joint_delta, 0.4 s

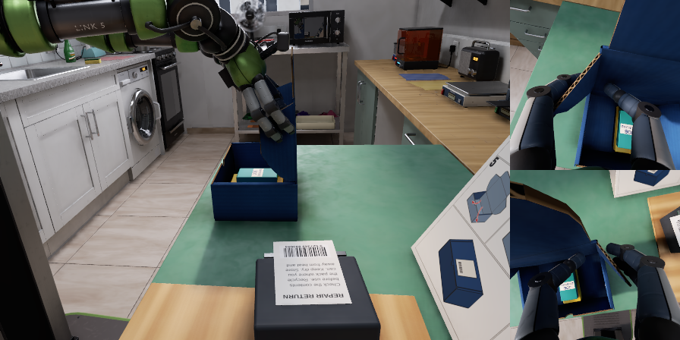R joints -23 11 83 32 -54 92, 614 25 180, 52 -1 -85, -1 -100 0, 34, tips 0 -23 145, 12 24 146, -12 32 146. L joints 8 -5 92 51 -53 56, 591 230 159, 70 13 -70, 19 -98 1, 31, tips 0 22 145, 12 -23 147, -12 -30 146. Torso joints 808. Base. Camera 699 -577 351, -21 90 -38, 98 21 -5

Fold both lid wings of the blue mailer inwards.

R506499501514491477504t500497501i500501500m500501500 L507502497510486483507t500507501i500499500m500502500 B500500500
